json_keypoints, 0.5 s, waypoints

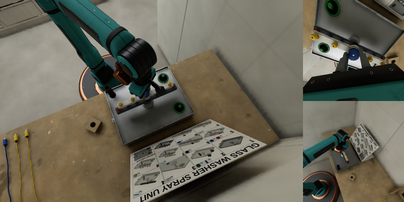R 472 240 167, 0 0 -100, 70 -72 0, 32. Camera 725 220 712, -36 6 -93, 29 95 -6
{"arm": {"points": [472.7, 239.6, 287.0, 454.1, 258.7, 167.0, 490.7, 221.2, 166.9]}}

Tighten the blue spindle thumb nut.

{"arm": {"points": [472.5, 240.3, 286.9, 450.7, 262.6, 166.8, 494.8, 217.0, 167.1]}}
